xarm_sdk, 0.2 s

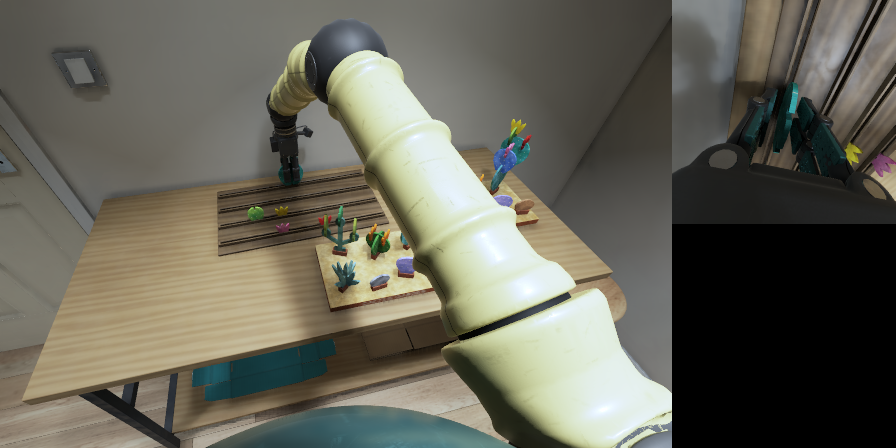R 992 -175 63, 0 0 -100, -100 8 0, 29. Base. Camera 127 -27 701, 66 -23 -71, -33 -94 0
arm.set_servo_cartesian([992.1, -175.4, 62.9, 179.9, -0.2, -94.7])
arm.set_gripper_position(223)
base.move(0.0, 0.0, 0.0)

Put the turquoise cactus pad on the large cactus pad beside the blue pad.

arm.set_servo_cartesian([991.7, -175.4, 58.8, 180.1, -0.2, -94.7])
base.move(0.1, 0.1, 0.0)
